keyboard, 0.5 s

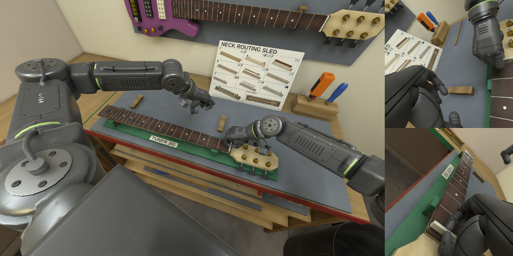R 153 541 326, -6 100 2, -92 -6 39, 0, tips 14 30 90, 16 44 92, 6 38 53, -8 35 47, -18 35 43. L 36 432 415, 0 100 0, -93 0 -37, 18, tips 14 -18 90, 14 -61 91, 6 -37 62, -9 -34 55, -18 -33 50. Base. Head 33 52. Camera 617, 0 79 61, 100 0 0

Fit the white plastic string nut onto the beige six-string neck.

R> d18 r27 w13 e10
